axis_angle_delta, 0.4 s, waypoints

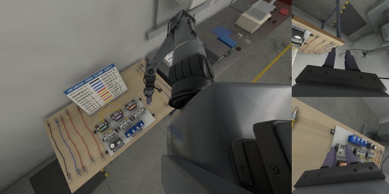R 152 -358 152, -1 59 -81, 30 77 56, 31. L 301 277 216, 68 -1 -73, 19 97 16, 31. Base. Head -87 67. Camera 163 -58 965, 2 -39 -92, -100 -5 0

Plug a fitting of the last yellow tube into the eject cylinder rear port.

right position: -7.2 -5.8 -4.7; rotation: 0.03 0.90 -0.43 30.5
base: 0.0 0.0 0.0
